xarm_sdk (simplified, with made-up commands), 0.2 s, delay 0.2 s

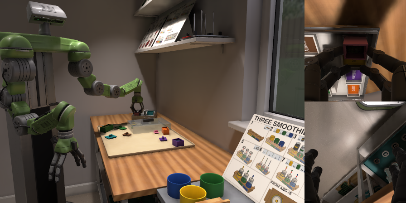R 400 -229 37, 0 0 -100, 0 100 0, 126, tips 18 -74 147, 18 74 147, -18 74 147, -18 -74 147. L 109 809 72, -13 16 -98, -93 -37 6, 36, tips 19 25 147, 18 -26 147, -18 -15 144, -18 16 145. Base. Camera 1152 -887 480, -46 87 -16, 89 46 -1
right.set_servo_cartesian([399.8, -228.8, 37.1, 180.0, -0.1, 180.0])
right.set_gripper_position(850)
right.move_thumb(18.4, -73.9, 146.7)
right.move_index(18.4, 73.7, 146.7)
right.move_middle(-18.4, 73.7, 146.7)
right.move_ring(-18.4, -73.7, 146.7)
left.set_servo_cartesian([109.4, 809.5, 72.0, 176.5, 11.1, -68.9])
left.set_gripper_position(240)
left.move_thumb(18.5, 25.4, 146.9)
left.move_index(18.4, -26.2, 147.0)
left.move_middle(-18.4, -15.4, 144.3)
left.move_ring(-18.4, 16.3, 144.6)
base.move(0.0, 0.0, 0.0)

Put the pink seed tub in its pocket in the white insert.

right.set_servo_cartesian([399.4, -228.9, 37.2, 179.9, -0.1, 180.0])
left.set_servo_cartesian([108.3, 810.2, 69.6, 177.8, 9.9, -68.6])
left.set_gripper_position(134)
left.move_thumb(18.5, 11.6, 142.6)
left.move_index(18.4, -6.7, 141.5)
left.move_middle(-18.4, -6.9, 141.2)
left.move_ring(-18.4, 7.8, 141.5)
